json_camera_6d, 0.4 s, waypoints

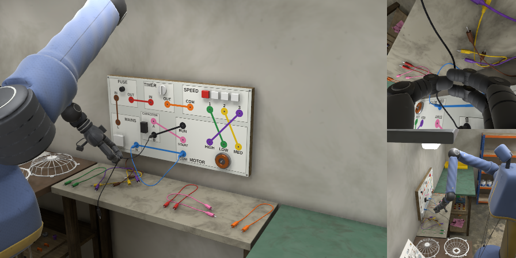R -301 125 1566, 62 71 33, -26 -22 94, 0, tips 0 -9 159, 15 1 159, -15 5 161. Base. Camera 1526, -1 -96 -29
{"arm": {"position": [-0.301, 0.125, 1.566], "rotation": [-0.742, 0.668, -0.049, -0.257, -0.216, 0.942], "gripper": 0.000, "thumb": [0.000, -0.009, 0.159], "index": [0.015, 0.001, 0.159], "middle": [-0.015, 0.005, 0.161]}, "base": [0.000, 0.000, 0.000]}

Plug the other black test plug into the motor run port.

{"arm": {"position": [-0.301, 0.125, 1.566], "rotation": [-0.742, 0.668, -0.049, -0.257, -0.216, 0.942], "gripper": 0.000, "thumb": [0.000, -0.002, 0.155], "index": [0.015, -0.001, 0.157], "middle": [-0.015, -0.002, 0.158]}, "base": [0.000, 0.000, 0.000]}
